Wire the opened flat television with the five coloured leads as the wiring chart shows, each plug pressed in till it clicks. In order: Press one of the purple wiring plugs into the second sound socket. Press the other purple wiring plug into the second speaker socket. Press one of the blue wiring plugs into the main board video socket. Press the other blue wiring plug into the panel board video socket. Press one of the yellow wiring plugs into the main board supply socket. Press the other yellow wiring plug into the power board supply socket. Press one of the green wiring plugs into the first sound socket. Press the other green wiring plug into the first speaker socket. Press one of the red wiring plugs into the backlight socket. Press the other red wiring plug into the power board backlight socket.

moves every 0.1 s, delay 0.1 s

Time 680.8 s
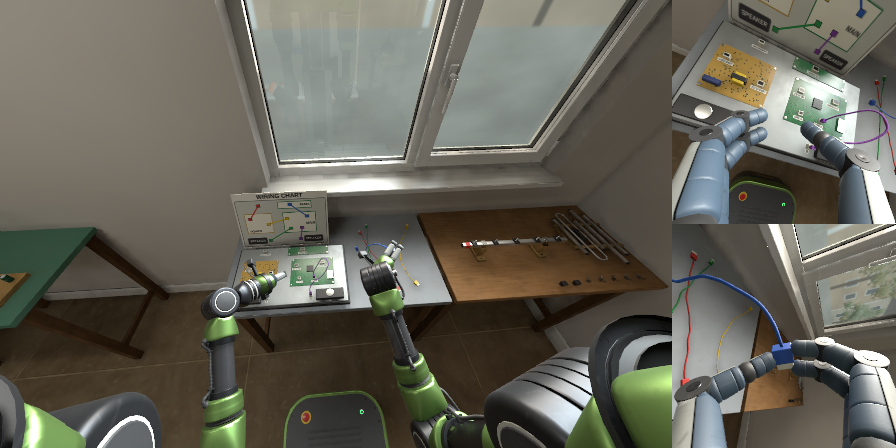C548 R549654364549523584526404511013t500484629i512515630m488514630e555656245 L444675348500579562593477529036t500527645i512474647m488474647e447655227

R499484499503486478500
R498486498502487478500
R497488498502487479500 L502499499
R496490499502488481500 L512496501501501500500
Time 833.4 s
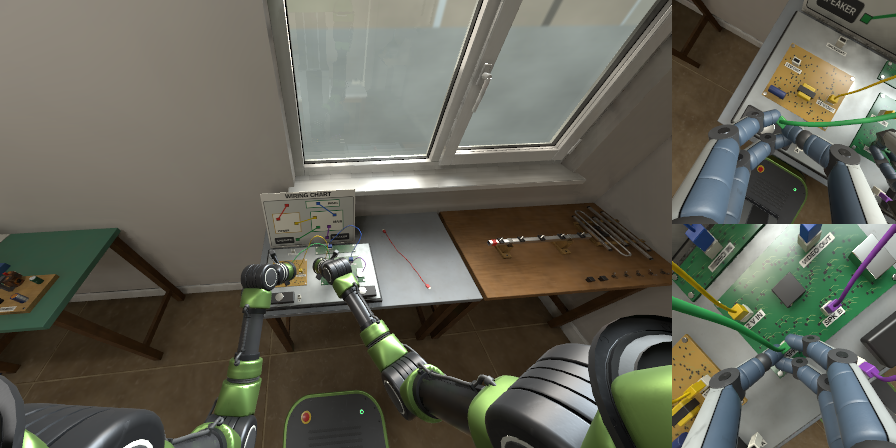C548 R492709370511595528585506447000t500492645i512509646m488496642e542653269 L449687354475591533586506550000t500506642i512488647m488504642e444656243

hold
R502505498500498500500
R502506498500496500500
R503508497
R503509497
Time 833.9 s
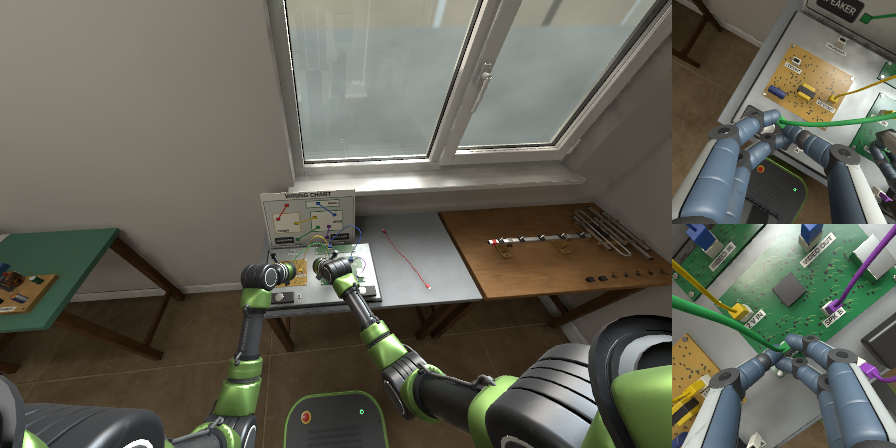C548 R492709370510595529586506449000t500492645i512509646m488496642e543653269 L449687354475591533586506550000t500506642i512488647m488504642e444656243

R503510497499499500500
R503510497
R502510498
Rt500524487i500467478
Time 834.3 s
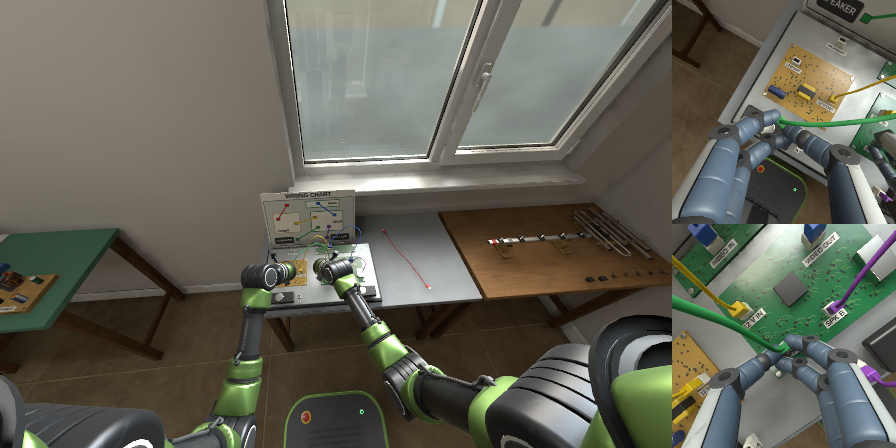C548 R492710370510595530587507450000t500491645i512509646m488496641e543653269 L449687354475591533586506550000t500506642i512488647m488504642e444656244

R502507498
hold
hold
R502504499499501500500t500522489i500472484m500491494
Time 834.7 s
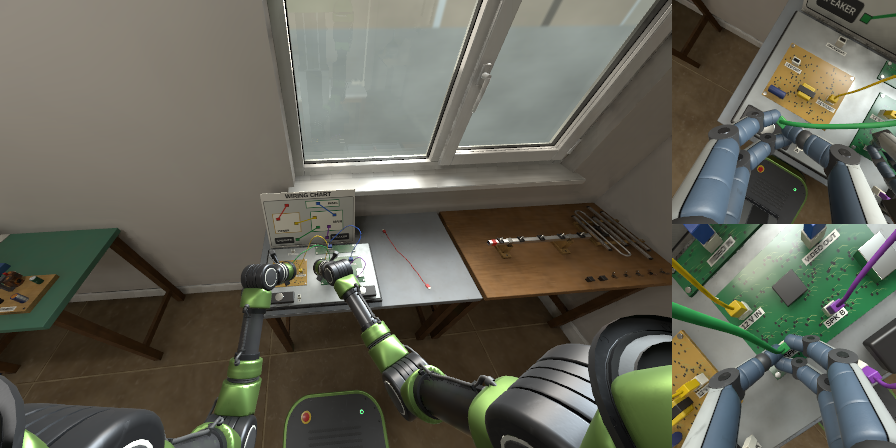C548 R492710370510595529587506450000t500491645i512509646m488496641e543653269 L449687354475591533586506550000t500506642i512488647m488504642e444656244

R502502499499502500500t500510496i500485494m500496498
R502500499499503500500t500499500i500500501m500501500
R502499499499503500500t500498500i500501500m500502500
R502498499t500497500i500502499m500502500
Rt500497500i500503499m500503500
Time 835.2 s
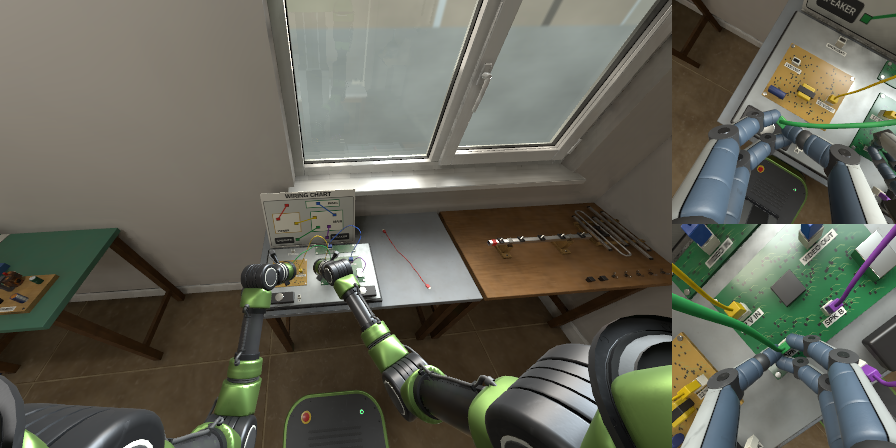C548 R492710369510595528585506448000t500489645i512511647m488497642e543653269 L449687354475591533586506550000t500506642i512488647m488504642e444656243

Rt500491500i500510500m500515502
Rt500489500m500518503
R500499499t500492500i500505500m500516503
Rt500497500i500501500m500510502
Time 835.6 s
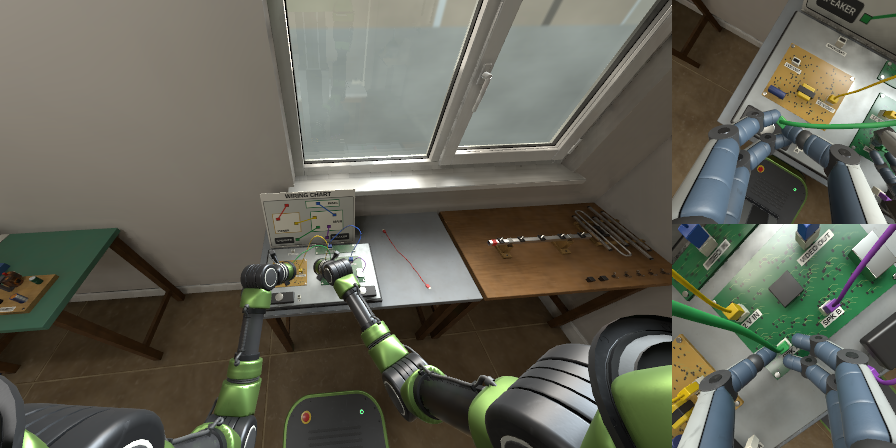C548 R492710369511595528585506447015t500481645i512519646m488509644e543653268 L449687354475591533586506550000t500506642i512488647m488504642e444656243

Rt500501500m500506502
hold
R500498498
R502489494
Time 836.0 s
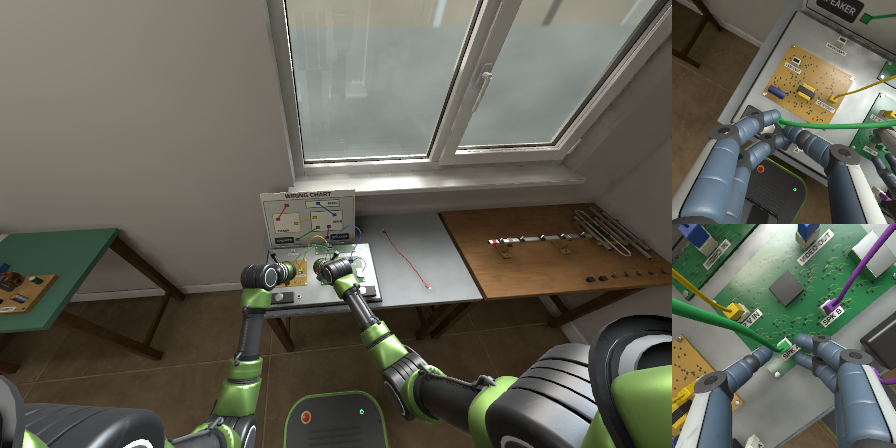C548 R492710369511595528585506447023t500479645i512520646m488519647e543653268 L449687354475591533586506550000t500506642i512488647m488504642e444656243

R505479487
R509467475
R513458465
R518452460504498501500
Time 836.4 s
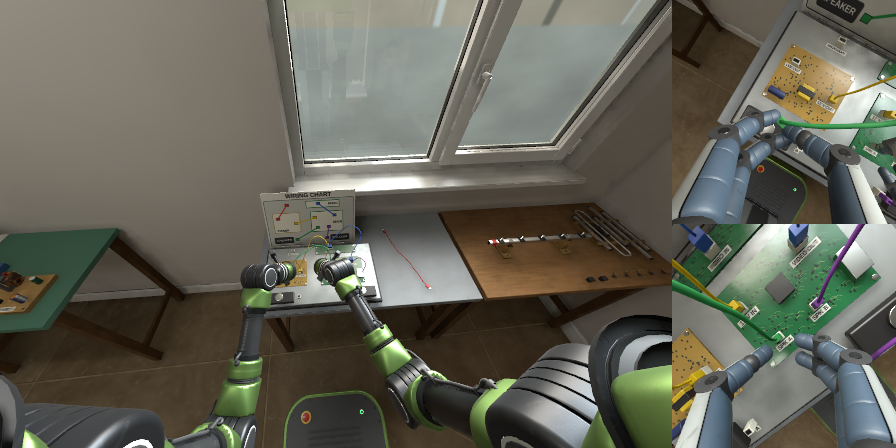C548 R494702363510595528585506447023t500479645i512520646m488520647e545655263 L449687354475591533586506550000t500506642i512488647m488504642e444656243

R523449462509494503500 L502500497
R525452467513490504500 L506503491500498500500
R526457474515486503500 L513507482499496500500
R524464481515483502500 L522513472499492500500
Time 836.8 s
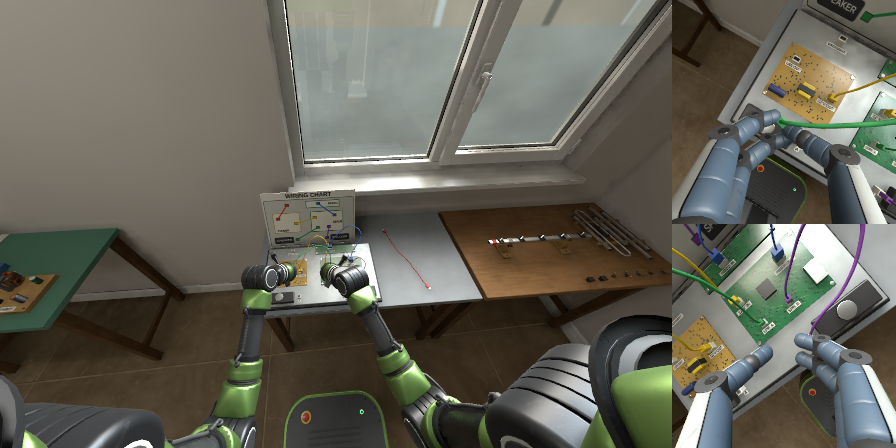C548 R501687353504592539589514456023t500479645i512520646m488520647e553656249 L450688352475591532586506551000t500506642i512488647m488504642e444656241

R521469487516482501500 L530519467500489500500
R517475491516483501500 L534524470501487500500
R514479493515485500500 L533527477502488500500
R511484496513488500500 L527528485501490500500
